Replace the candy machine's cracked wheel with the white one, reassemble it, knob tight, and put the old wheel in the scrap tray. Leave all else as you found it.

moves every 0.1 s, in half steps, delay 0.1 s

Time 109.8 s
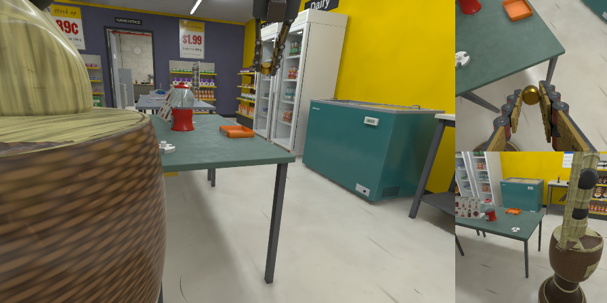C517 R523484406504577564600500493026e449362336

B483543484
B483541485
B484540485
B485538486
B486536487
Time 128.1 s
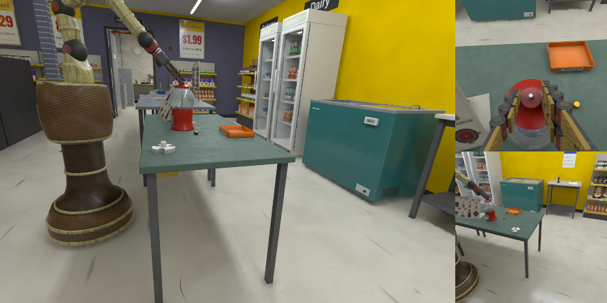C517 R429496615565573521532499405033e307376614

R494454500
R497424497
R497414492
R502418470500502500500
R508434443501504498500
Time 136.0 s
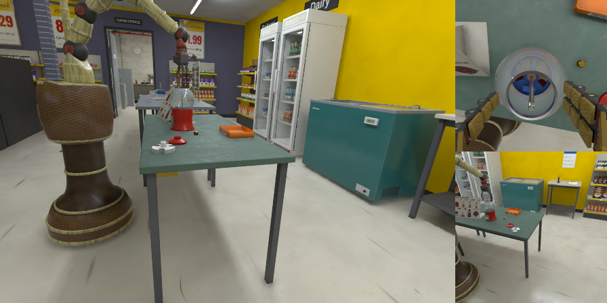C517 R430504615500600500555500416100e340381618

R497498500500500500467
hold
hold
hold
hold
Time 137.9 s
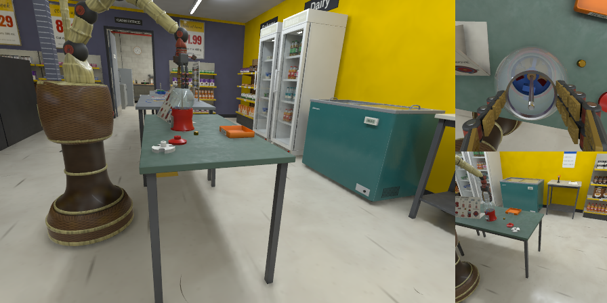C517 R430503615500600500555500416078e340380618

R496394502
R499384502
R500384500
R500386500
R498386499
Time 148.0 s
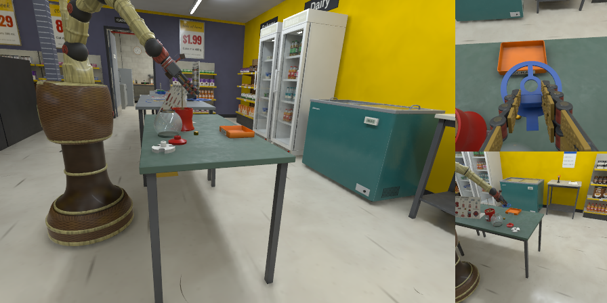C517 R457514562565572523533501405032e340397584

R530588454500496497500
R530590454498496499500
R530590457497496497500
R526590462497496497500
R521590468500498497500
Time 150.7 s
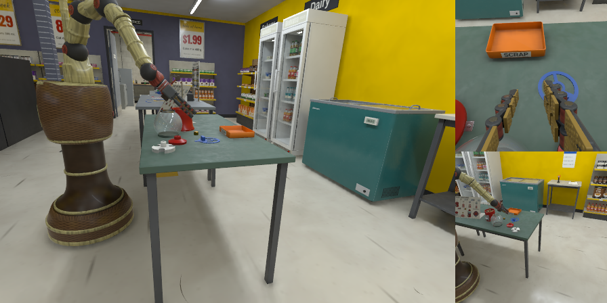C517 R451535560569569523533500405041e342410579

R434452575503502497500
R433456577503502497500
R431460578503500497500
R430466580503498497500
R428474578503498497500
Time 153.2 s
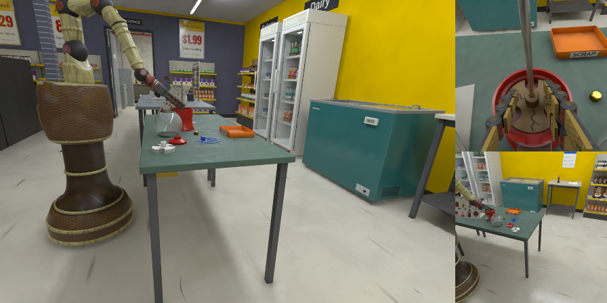C517 R428535615575562525531501405041e322404609

R499498502500500500471
R499496502
hold
R497496500
hold
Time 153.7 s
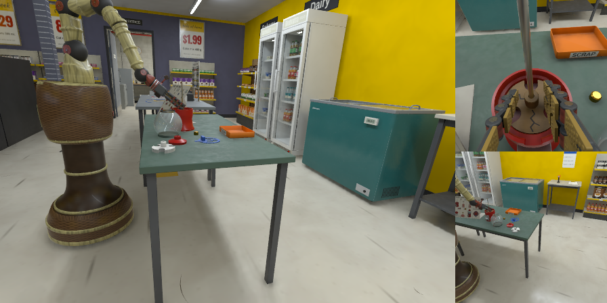C517 R428535615575562525531501405041e322404609

hold
hold
hold
hold
hold
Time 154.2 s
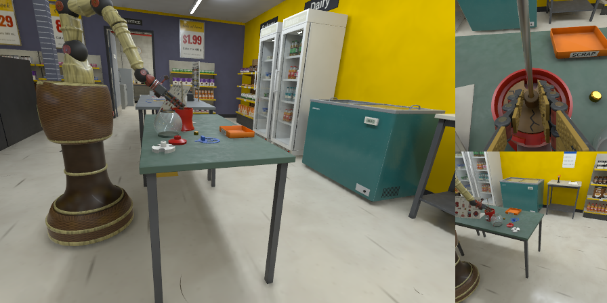C517 R428535615575562525531501405023e322404609

hold
hold
R497472500
R497446500
R497428500e464462508
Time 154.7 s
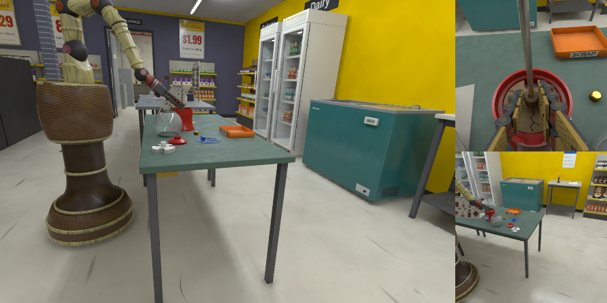C517 R428533615575562525531501405023e322402609

R496426502
R496410502
R499398502
R497392500
R499388502
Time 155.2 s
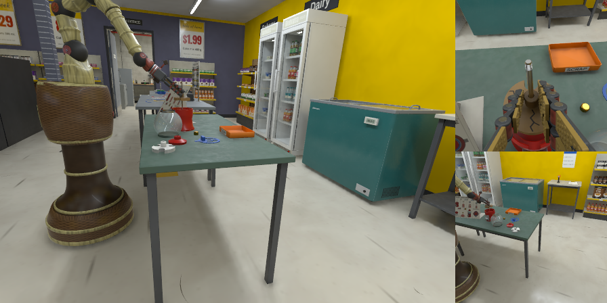C517 R428511615575562524531500405023e310388612

R499388502
R499390502
R503398500
R510412498
R534446492
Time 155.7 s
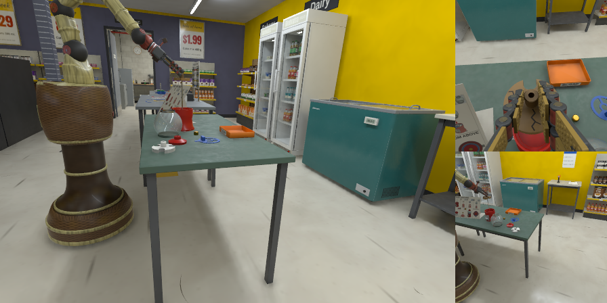C517 R428482615575562524531500405022e299371614

R557482486
R579512479500498497500
R590528473500498497500
R592536471
R590540473500500497500
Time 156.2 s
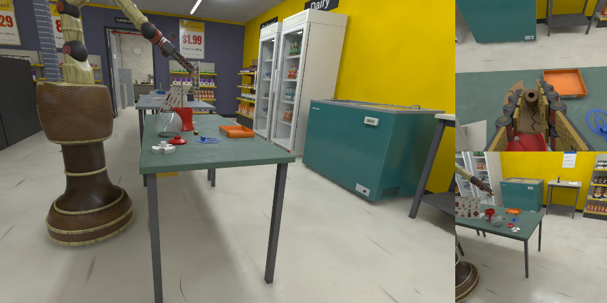C517 R445480610574562526533500405022e313372611

R585544476
R584546478500498497500
R584550478
R581556478
R578560478500498497500
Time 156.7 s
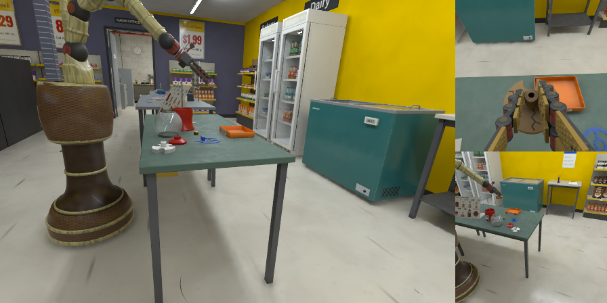C517 R470493603573563527535501406022e337387604

R577562480
R574566480500498497500
R571568480
R568572480500498497500
R566574483
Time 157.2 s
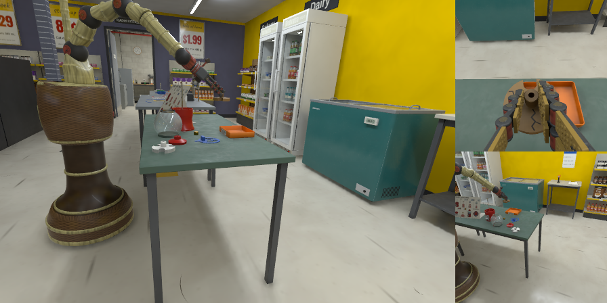C517 R491512597572563529537501407022e358409598

R564574482500498497500
R563574483
R553574485500498497500
R540572490
R522564496
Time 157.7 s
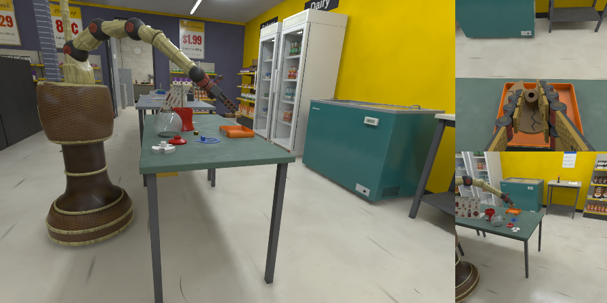C517 R509534592571563531540501408022e372437594

R508552499
R499528502500500497500
hold
R496494502
hold
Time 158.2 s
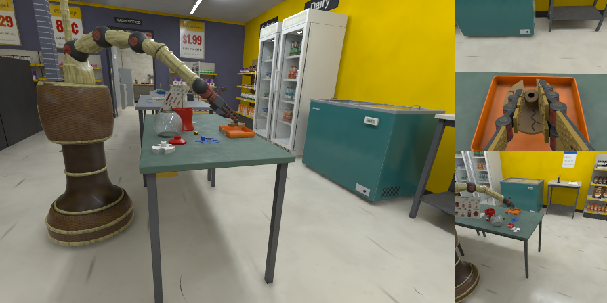C517 R513547591572562532540500408022e375450593

R496500502
R496518502
R496536502
R496544502
R496538502
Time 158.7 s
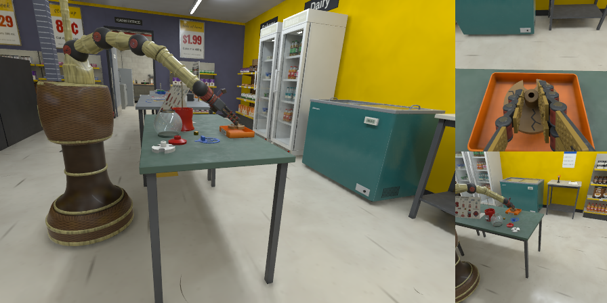C517 R513551591572562532540501408022e376455593

R494528500
R496516502498500499519
hold
R495500503
hold
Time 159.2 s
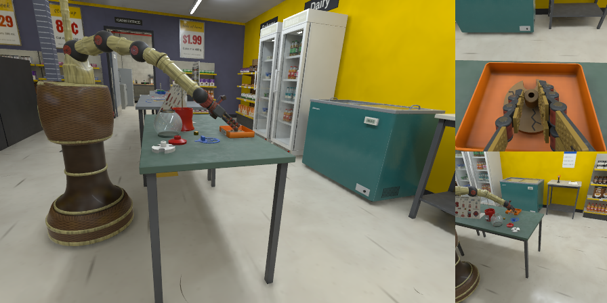C517 R514559591572562531540500408022e376462593

hold
hold
R494492500
hold
hold
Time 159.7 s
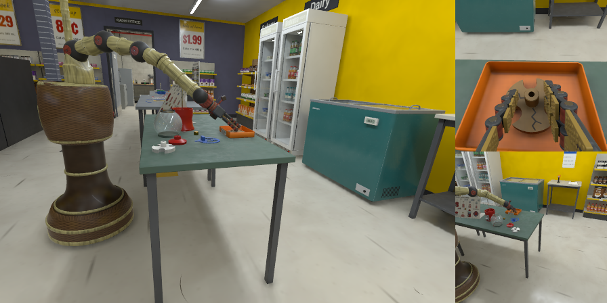C517 R514559591572562531540500408041e376462593

hold
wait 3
R493492502
hold
hold
hold
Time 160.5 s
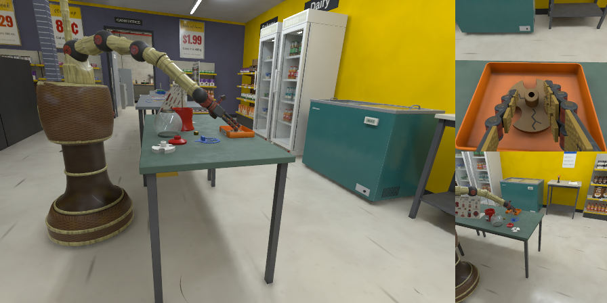C517 R513559591572562531540500408041e376461593

hold
R487468499
R477442493
R463432475500502500500
R446450458500506500500
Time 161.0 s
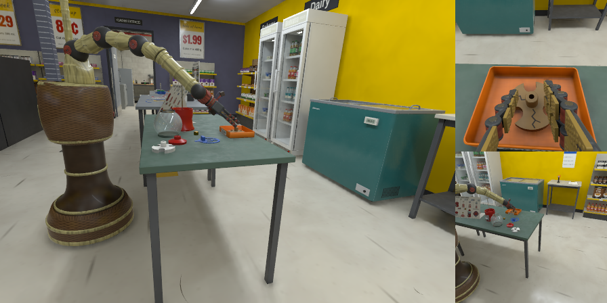C517 R511552590572562531540500408041e375454592

R435470440500508500500
R427486428500508503500
R426494424500510503500
R424494425500510503500
R422494426500510503500
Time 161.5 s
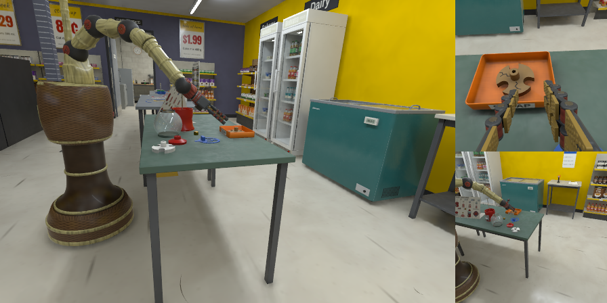C517 R493547572574562525532500405041e366438585

R423492424499512502500
R423492424499512502500
R424492423500512503500
R424494423500512503500
R424494425499512502500
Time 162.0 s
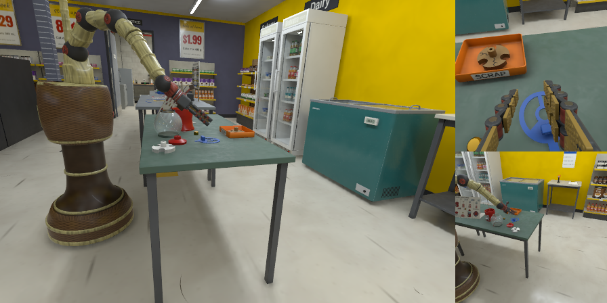C517 R473545551576563516521500402041e355429577

R424494425499512502500
R426492424500514503500
R424492423502514501500
R424492425500514500500
R424492425499514502500
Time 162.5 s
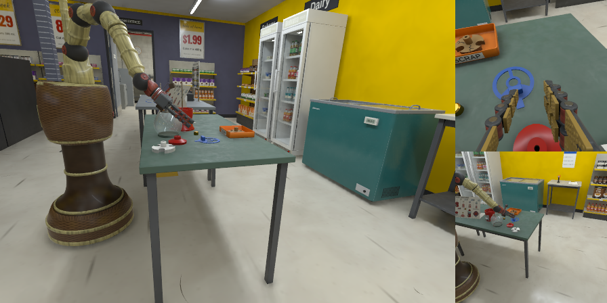C517 R453544530577564507509500400041e343423568

R424494425500514503500
R426494424500514503500
R427494425500516503500
R429492427499516502500
R430492431499514502500
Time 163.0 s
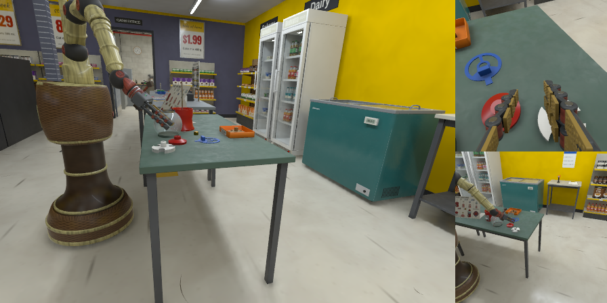C517 R433543509576565496495500400041e332419560

R448500447499510502500
R472510462500508500500
R494522476
R506530487499504502500
R508518494
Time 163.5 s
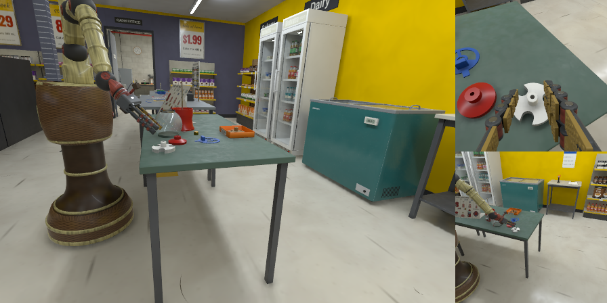C517 R424547497575565491488500401041e327421555

hold
R496492502
hold
R499500502
R508514499
